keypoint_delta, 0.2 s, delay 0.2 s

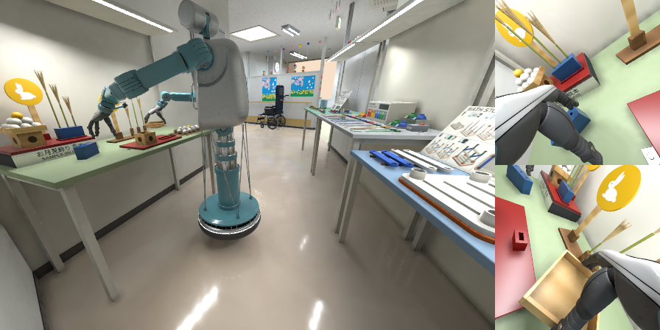R -715 199 1412, 0 100 0, -96 0 -30, 96, tips 16 -20 119, 21 113 120, 4 111 123. L -786 191 978, 0 100 0, 100 0 -2, 95, tips 15 9 124, 21 -99 126, 4 -103 126. Base. Camera 1036, -1 37 93, 100 1 0

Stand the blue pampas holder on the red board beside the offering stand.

R521481405485501531515500468t499519505i499481506m500491502 L442505439504500519497500483t500499501i500496498m500500500 B500500500
